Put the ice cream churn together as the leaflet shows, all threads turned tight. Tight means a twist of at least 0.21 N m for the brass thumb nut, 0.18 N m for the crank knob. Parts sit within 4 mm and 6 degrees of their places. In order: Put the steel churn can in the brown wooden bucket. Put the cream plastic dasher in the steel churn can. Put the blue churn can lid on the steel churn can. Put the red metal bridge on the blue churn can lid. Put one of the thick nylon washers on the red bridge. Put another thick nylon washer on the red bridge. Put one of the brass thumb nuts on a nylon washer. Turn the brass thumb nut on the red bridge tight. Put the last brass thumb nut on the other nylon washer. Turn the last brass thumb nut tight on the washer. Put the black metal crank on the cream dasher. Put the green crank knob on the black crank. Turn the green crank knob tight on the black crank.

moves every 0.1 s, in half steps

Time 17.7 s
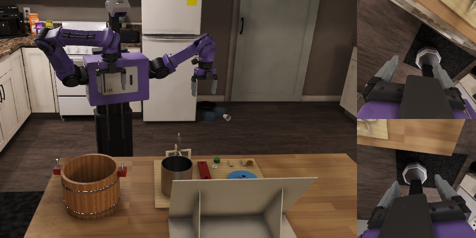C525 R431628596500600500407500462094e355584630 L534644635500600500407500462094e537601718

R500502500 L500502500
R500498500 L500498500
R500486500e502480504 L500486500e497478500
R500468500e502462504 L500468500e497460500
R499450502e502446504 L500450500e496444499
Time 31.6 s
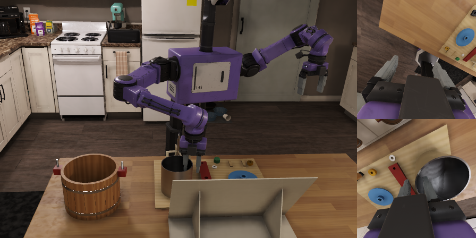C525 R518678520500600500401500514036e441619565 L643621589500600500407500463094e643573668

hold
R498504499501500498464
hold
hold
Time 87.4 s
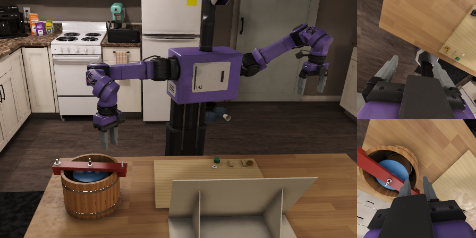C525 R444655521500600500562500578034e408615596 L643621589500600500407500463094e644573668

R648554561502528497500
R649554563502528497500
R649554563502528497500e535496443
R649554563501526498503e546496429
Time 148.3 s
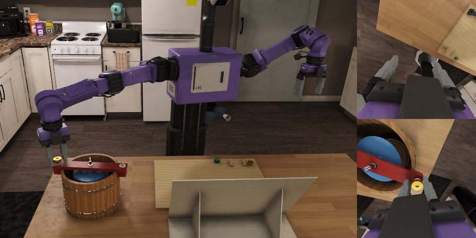C525 R399662502503600499422501438035e426617575 L640622586500600500406500466094e644574665

R420510508501380496500
R420510508501380496500
R420508508500380497500
R419508505500380497500
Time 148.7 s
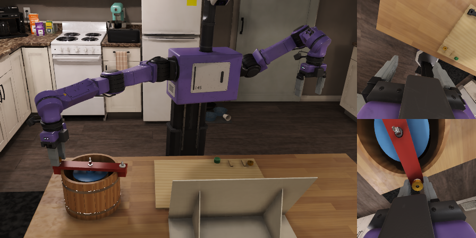C525 R399662503502600501495501400035e427616574 L640622586500600500406500466094e644574665

R419506505500380497500
R421504503500378497500
R420502501500378497500
R419502499500378497500
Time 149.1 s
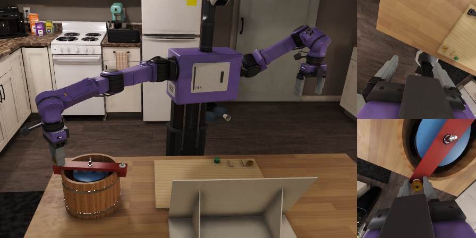C525 R399662503501600502572501431035e426616574 L640622586500600500406500466094e644574665

R420502498501378498500
R420500498501378498500
R422500499500378497500
R423498497500378497500
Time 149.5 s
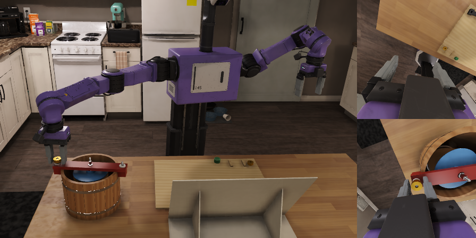C525 R398662503499600502600501508035e427615574 L640622586500600500406500466094e644574665

R424498499500378497500e447486544
R427498498500376497500
R428498497500376497500
R431498496500394497500
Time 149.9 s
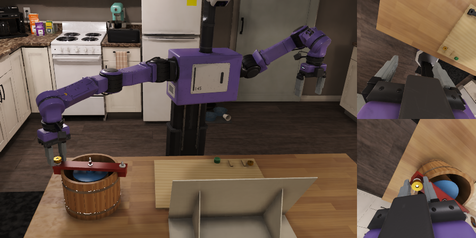C525 R398662503498600500560501580035e425615576 L640622586500600500406500466094e643575665

R433500498500418497487
R433500498500454497500
hold
hold
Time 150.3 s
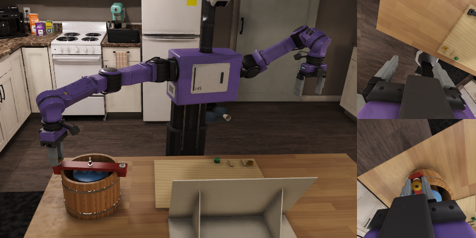C525 R398662503498600499516501599027e424615577 L640622586500600500406500466094e643574665

R432500499502520497493
R432500499502554497504
R430500501501600498500
R430500501503640500500
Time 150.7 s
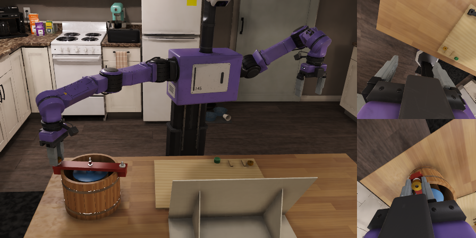C525 R398662503498600500532501595027e425615576 L640622586500600500406500466094e643575665

R430502501503660500500
R428502501501666498500
R428502501501668498500
R426502500501668498500
